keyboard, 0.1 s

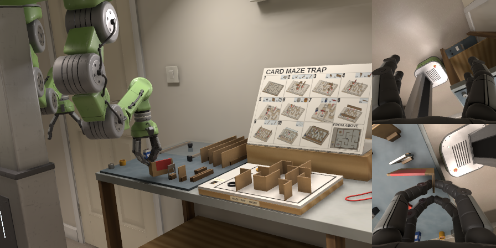R -176 389 1471, 0 100 0, -91 0 -41, 0, tips 18 -7 145, 18 6 146, -18 5 145, -18 -4 145. L -557 325 1834, 0 100 0, 97 0 23, 126, tips 18 74 147, 18 -74 147, -18 -74 147, -18 74 147. Base. Camera 462, -2 18 98, 99 10 0

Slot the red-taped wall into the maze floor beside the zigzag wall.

R> d4 r19
